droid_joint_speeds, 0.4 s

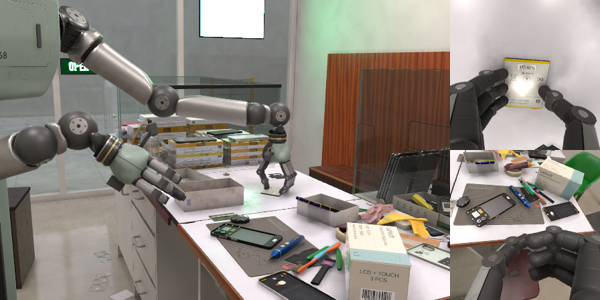R joints 4 6 -10 115 -37 -57 101, 599 -56 149, 72 40 -57, 60 -77 22, 0, tips 0 0 145, 23 11 108, 0 11 108, -23 11 108. L joints 45 19 18 40 5 -89 -38, 645 517 20, 0 -1 -100, -99 12 0, 43, tips 0 29 145, 23 -32 146, 0 -32 146, -23 -32 146. Torso joints 747. Camera 1013 -813 417, -37 91 -20, 92 38 1

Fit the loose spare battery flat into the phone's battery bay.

[0.00, 0.00, 0.00, 0.00, 0.00, 0.00, 0.00, 1.00, 0.000, 0.000, 0.000, 0.000, 0.000, 0.000, 0.000, 0.000, 0.000, 0.000, 0.000, 0.000, -0.02, 0.00, 0.00, 0.14, 0.01, -0.12, 0.00, 0.78, 0.000, -0.010, -0.003, 0.000, 0.005, 0.000, 0.000, 0.005, 0.000, 0.000, 0.006, 0.000, 0.000]
